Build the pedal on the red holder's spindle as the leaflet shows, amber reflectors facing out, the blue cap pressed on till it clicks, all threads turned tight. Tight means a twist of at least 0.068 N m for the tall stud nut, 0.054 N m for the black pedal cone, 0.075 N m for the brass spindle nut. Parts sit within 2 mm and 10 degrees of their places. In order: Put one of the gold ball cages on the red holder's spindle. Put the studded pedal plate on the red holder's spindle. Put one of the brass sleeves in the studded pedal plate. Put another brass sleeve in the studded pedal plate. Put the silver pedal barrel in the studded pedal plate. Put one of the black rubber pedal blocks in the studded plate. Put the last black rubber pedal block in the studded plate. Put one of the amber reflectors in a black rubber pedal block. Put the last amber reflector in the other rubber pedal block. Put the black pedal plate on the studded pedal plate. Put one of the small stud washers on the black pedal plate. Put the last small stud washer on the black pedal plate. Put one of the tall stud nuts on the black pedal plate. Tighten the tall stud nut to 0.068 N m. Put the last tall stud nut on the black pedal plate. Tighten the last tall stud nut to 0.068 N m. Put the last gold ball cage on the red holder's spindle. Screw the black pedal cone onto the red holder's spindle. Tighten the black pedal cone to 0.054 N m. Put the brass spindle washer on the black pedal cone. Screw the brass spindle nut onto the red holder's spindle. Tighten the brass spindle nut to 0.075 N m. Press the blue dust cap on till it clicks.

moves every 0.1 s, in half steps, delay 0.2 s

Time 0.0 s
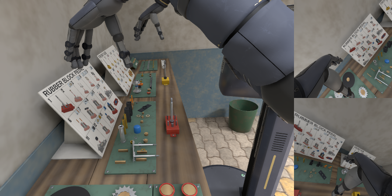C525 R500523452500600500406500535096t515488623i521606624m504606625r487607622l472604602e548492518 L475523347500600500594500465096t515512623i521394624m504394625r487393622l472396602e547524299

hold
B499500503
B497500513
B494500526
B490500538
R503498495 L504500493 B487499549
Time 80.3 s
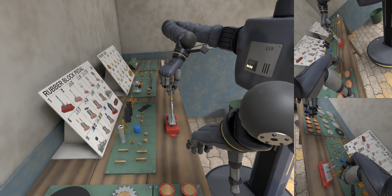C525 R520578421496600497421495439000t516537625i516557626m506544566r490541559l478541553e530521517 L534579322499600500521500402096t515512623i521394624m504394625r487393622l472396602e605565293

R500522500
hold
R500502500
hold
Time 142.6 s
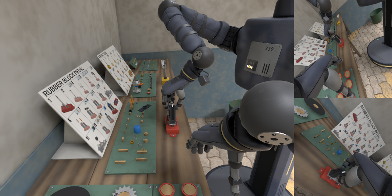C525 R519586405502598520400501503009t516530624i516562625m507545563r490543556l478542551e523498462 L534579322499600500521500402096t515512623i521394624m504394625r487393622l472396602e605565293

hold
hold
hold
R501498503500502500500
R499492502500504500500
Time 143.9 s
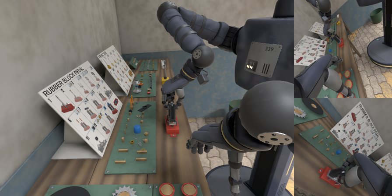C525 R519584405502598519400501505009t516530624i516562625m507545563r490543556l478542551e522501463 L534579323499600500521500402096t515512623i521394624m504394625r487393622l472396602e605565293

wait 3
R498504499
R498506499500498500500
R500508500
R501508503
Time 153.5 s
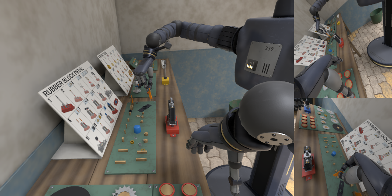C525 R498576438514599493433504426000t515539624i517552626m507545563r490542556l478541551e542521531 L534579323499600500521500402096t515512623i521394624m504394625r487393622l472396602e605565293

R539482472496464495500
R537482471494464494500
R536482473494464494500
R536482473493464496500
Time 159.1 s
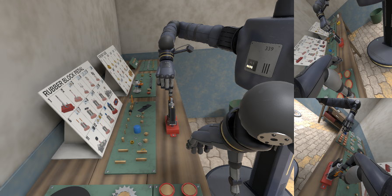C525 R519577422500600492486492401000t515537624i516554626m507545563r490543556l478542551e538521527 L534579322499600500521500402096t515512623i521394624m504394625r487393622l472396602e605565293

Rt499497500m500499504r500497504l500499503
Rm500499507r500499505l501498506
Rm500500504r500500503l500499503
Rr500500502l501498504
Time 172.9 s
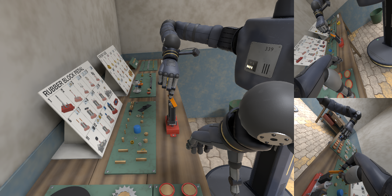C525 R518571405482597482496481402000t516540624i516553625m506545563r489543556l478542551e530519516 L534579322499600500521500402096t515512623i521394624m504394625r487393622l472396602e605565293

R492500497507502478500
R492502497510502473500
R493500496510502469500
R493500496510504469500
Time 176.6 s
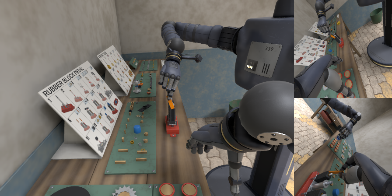C525 R517573405466592478499477403000t515540624i516553625m506545563r489543556l478542551e530522517 L534579323499600500521500402096t515512623i521394624m504394625r487393622l472396602e605565293

hold
hold
hold
R500492500
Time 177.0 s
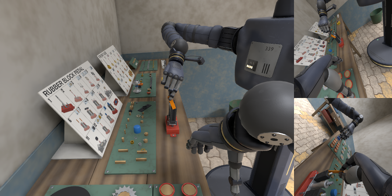C525 R518573404464591478500477403000t515540624i516553625m506545563r489543556l478542551e530522517 L534579322499600500521500402096t515512623i521394624m504394625r487393622l472396602e605565293

R500484500
R500482500
R500484500501500498500e503482499
R498488499504502490500e500478496
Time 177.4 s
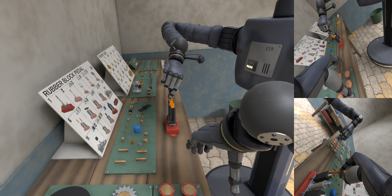C525 R518571404464591479500477403000t515540624i516553625m506545563r489543556l478542551e530520518 L534579322499600500521500402096t515512623i521394624m504394625r487393622l472396602e605565293

R497494498504502482500e499478490
R492500497507502474500
R492500497510502469500
R492500497510502466500t501510497
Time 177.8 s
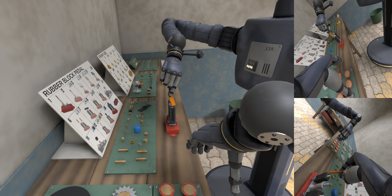C525 R517570404475595482496481402000t515540624i516553625m506545563r489543556l478542551e530516516 L534579322499600500521500402096t515512623i521394624m504394625r487393622l472396602e605565293

R492500497510502466500
R492500497508502465500
R493500496508502465500
R493500496510502466500e486506477
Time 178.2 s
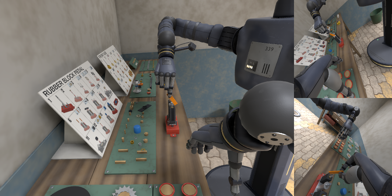C525 R517570404497599489491488401000t515540624i516553625m506545563r489543556l478542551e528515513 L534579322499600500521500402096t515512623i521394624m504394625r487393622l472396602e605565293

R495500497509502470500
R497500498507502478500
R498500499504500486500
R500500500503500492500
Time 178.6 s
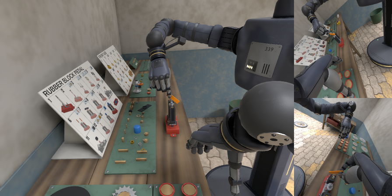C525 R516570403522597495488498401000t515540624i516553625m506545563r489543556l478542551e525517507 L534579322499600500521500402096t515512623i521394624m504394625r487393622l472396602e605565293

R500500500
hold
R500500500
hold
hold
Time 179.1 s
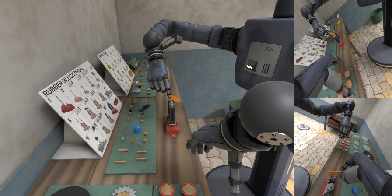C525 R516570403526597496488499401000t515540624i516553625m506545563r489543556l478542551e524518506 L534579322499600500521500402096t515512623i521394624m504394625r487393622l472396602e605565293

hold
R502500501497500512500
R504500500495500523500
R508500503495498527500
R508502503495498527500
R506502501495498527500e511480512
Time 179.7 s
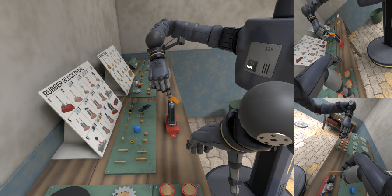C525 R516570403517598494488496401000t515540624i516553625m506545563r489543556l478542551e525517508 L534579322499600500521500402096t515512623i521394624m504394625r487393622l472396602e605565293

R504502500496498526500
R506502501494498525500
R506502501493498526500
R506502501495500527500
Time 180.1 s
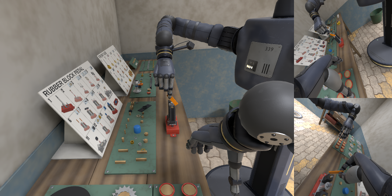C525 R517571404497600491491491401000t515540624i516553625m506545563r489543556l478542551e528513510 L534579322499600500521500402096t515512623i521394624m504394625r487393622l472396602e605565293

R506502501495500527500
R506504501495498527500
R506504501496498526500
R503506499498498515500
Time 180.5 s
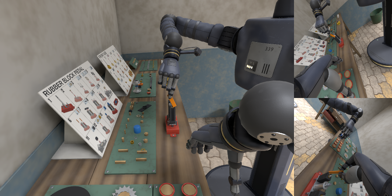C525 R517571404477596486494485401000t515540624i516553625m506545563r489543556l478542551e529512513 L534579323499600500521500402096t515512623i521394624m504394625r487393622l472396602e605565293

R500506500
R499504502
R500502504
R497500505
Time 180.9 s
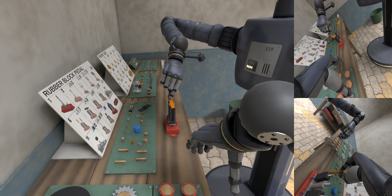C525 R517572404466593484498482402000t515540624i516553625m506545563r489543556l478542551e529515513 L534579323499600500521500402096t515512623i521394624m504394625r487393622l472396602e605565293

R492500502
hold
R497502501
R502504501499500502500
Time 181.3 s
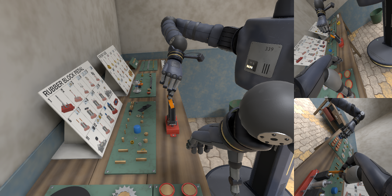C525 R516572404466593484498482402000t515540624i516553625m506545563r489543556l478542551e529515514 L534579323499600500521500402096t515512623i521394624m504394625r487393622l472396602e605565293

R504506500499500506500
R512508500501498517500e495506492
R517506499501496524500
R513504499500496519500
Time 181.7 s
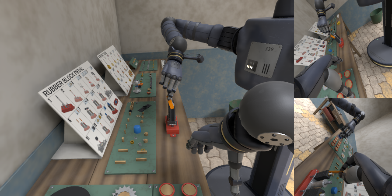C525 R517573404463591484498482402000t515540624i516553625m506545563r489543556l478542551e529516514 L534579323499600500521500402096t515512623i521394624m504394625r487393622l472396602e605565293

hold
hold
hold
hold
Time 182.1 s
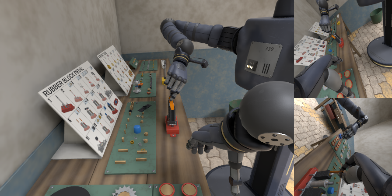C525 R518574404454587483503482402000t515540624i516553625m506545563r489543556l478542551e528518514 L534579322499600500521500402096t515512623i521394624m504394625r487393622l472396602e605565293

R501502498501502503500
R503504499501504506500
R507510500501504510500
R510514499500506514500
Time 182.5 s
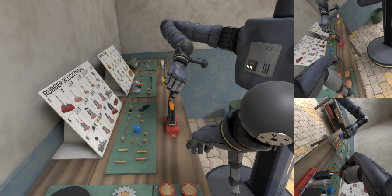C525 R518574404452586484502483402000t515540624i516553625m506545563r489543556l478542551e528518513 L534579322499600500521500402096t515512623i521394624m504394625r487393622l472396602e605565293

R510514499500506514500
R507510497500504512500
R504508498
R502510501
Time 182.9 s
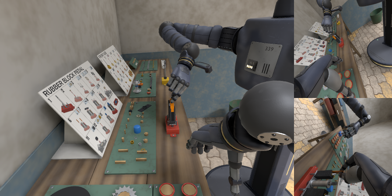C525 R520576404445582486500483401000t515540624i516553625m506545563r489543556l478542551e526522511 L534579322499600500521500402096t515512623i521394624m504394625r487393622l472396602e605565293

hold
R500502500
hold
hold
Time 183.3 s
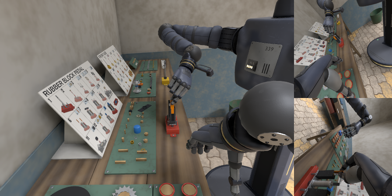C525 R520578404443581486499483401000t515540624i516553625m506545563r489543556l478542551e525524510 L534579322499600500521500402096t515512623i521394624m504394625r487393622l472396602e605565293

Rt500507497i501492497
Rt500502499i500497499
Rt500499500i500501500
Rt500498500i500502500
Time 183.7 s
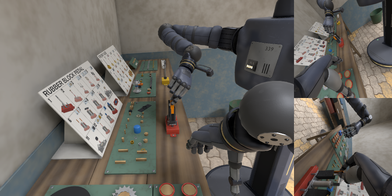C525 R520578404443581486499483401000t515540624i516553625m506545563r489543556l478542551e525524509 L534579322499600500521500402096t515512623i521394624m504394625r487393622l472396602e605565293

Rt500497500i499503500
Rt500496500i499504500
Rt500495500i499506500m500498503r500498503l501498502
Rm500499507r501497504l500499503
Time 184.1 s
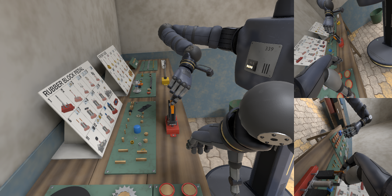C525 R520578404443581486500483401000t515536624i516556625m506545563r489543556l478542551e525524509 L534579322499600500521500402096t515512623i521394624m504394625r487393622l472396602e605565293

Rm500500506r500498506l501498506
Rm500500503
Rm500500502r500500503l500500503
Rm500500502r500500502l500500502
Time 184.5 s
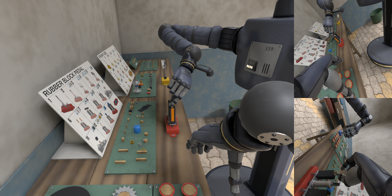C525 R520578404443581486500483401005t515533624i515561625m507544569r490540561l478540556e525524509 L534579322499600500521500402096t515512623i521394624m504394625r487393622l472396602e605565293

Rm500500502r500500502l500500502
Rm500500502r500500502
Rm500500502r500500502
R500498500m500500502
R500488500m500500502
R500476500
R500470500
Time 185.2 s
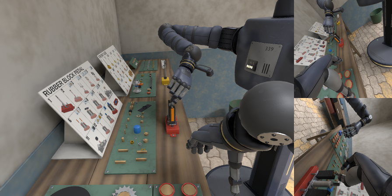C525 R520578404443581486499483401005t515533624i515561626m507543573r490540566l478540559e525524509 L534579322499600500521500402096t515512623i521394624m504394625r487393622l472396602e605565293

R502474501
R502484501
R500494500
hold
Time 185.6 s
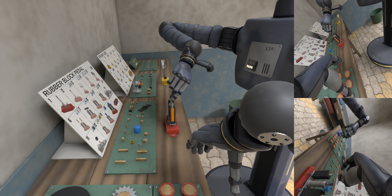C525 R520572404443581486500483401005t515533624i515561626m507543574r490540566l478540559e526520510 L534579322499600500521500402096t515512623i521394624m504394625r487393622l472396602e605565293

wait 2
Rt500495501i500507501
Rt500482503i499521503
Rt500468502i499535501
Rt500463499i500536497
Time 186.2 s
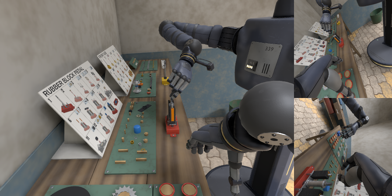C525 R520572404443581486499483401006t515532624i515562626m507543574r490540566l478540559e526519510 L534579322499600500521500402096t515512623i521394624m504394625r487393622l472396602e605565293

Rt500471496i501524495
hold
hold
hold
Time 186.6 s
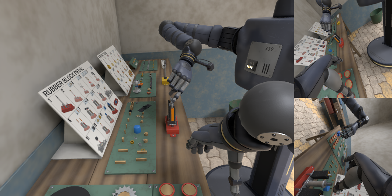C525 R520572404443581486499483401066t515492624i515602625m507543574r490540566l478540559e526519510 L534579322499600500521500402096t515512623i521394624m504394625r487393622l472396602e605565293

R498502503500504500500t500503501i500496501
R494504510498510499500t500511502i500488501
R489506517493520496500t500511501i500489500e502506508
R486510527493528493500t500512500i500493499e503512511
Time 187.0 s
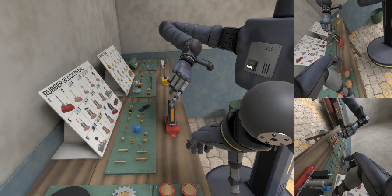C525 R520572404443581487497483402067t515489623i515599626m507543574r490540566l478540559e526520511 L534579322499600500521500402096t515512623i521394624m504394625r487393622l472396602e605565293

R482512529493530493500t500509496i500492489e503520511
R481514531491532492500t500510491i500488482e503522511
R481514531491534492500t501512483i501489483e501520506
R480512532491536492500t501510486i501491491e501518506
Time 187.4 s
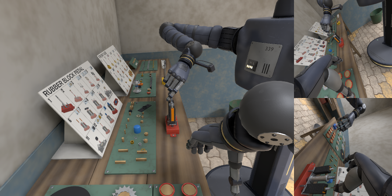C525 R517574409444583493480478405048t515503624i515588624m507543574r490540566l478540559e526523512 L534579322499600500521500402096t515512623i521394624m504394625r487393622l472396602e605565293

R480514532491536492500t501511490i501497498e501518506
R480514532491534492500t500504496i501496500e502514504
R480514532491534492500t500503499i500498500
R480512532491534492500t500501499i500498499
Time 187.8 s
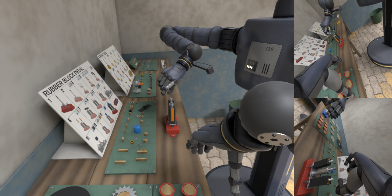C525 R513577416449586501454474415027t516517608i516574608m507543574r490540566l478540559e527527514 L534579322499600500521500402096t515512623i521394624m504394625r487393622l472396602e605565293

R480514532493534493500t500507499i501493498m500500498r500500498l501500499
R480512532493534493500t500501500i500498500m499500500r500500501l501500500
R480514532491534492500t500505499i501494499m500500499r500500499l501500499
R480514532491534492500t500499500i499503501m500500502r500500501l500500501
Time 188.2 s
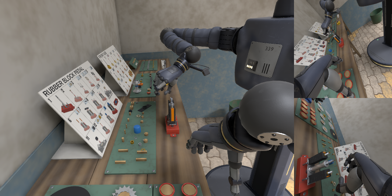C525 R508580424456589507432472432021t517521606i517571607m507543574r490540566l478540559e528530515 L534579323499600500521500402096t515512623i521394624m504394625r487393622l472396602e605565293

R480512532491534492500m500500501e502502501
R480512532491534492500t500498501
R480512532491534492500
R480514532491534492500
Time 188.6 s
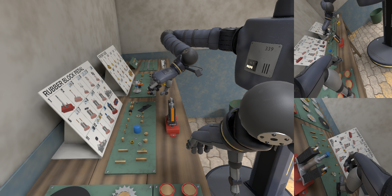C525 R504583431464593511416472454019t516523606i517570607m506543574r490540566l479539559e528532517 L534579323499600500521500402096t515512623i521394624m504394625r487393622l472396602e605565293

R480516532491534492500
R480516532493536493500
R481518531493534493500
R482522529491534492500
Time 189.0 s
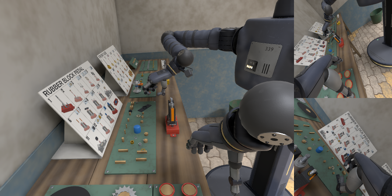C525 R500587439474596512405476483020t516522606i517572607m506543574r490540566l479540560e529535518 L534579323499600500521500402096t515512623i521394624m504394625r487393622l472396602e605565293

R483524527491534492500
R484526525491534492500e498506496
R484528525491534492500
R483528527491534492500
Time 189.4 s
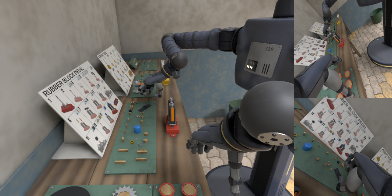C525 R496591445482598511402481506020t516522606i517572607m506543574r490540566l479540560e529537518 L534579322499600500521500402096t515512623i521394624m504394625r487393622l472396602e605565293

R483528527491534492500
R484526525491534492500
R484526525491534492500
R484528525491534492500
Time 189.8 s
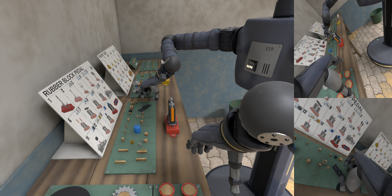C525 R493598450491599508406489533020t516522606i517572607m506543574r490540566l479540560e530540518 L534579322499600500521500402096t515512623i521394624m504394625r487393622l472396602e605565293

R487526525493530493500
R489522521493526493500
R492524514496518495500e498500499
R496524507498508499500e498502496
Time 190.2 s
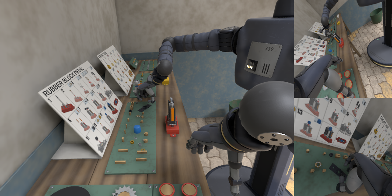C525 R490604456498600502417497555020t516522606i517572607m506543574r490540566l479540560e530543518 L534579322499600500521500402096t515512623i521394624m504394625r487393622l472396602e605565293

R499514502
hold
R500498500500500500500
hold
